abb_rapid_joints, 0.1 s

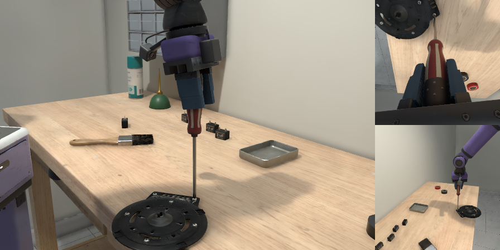R joints -4 27 17 114 -28 35 -116, 780 85 199, 19 -8 -98, 37 93 -1, 27. Camera 836 -495 331, -12 95 -29, 99 13 1
MoveAbsJ [-4.3,26.8,17.4,113.8,-28.4,35.0,-116.0], vmax, fine, tool0;
g_MoveTo 27.2;

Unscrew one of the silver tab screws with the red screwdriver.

MoveAbsJ [-3.8,26.9,17.9,114.0,-28.0,34.3,-116.6], vmax, fine, tool0;
g_MoveTo 17.6;
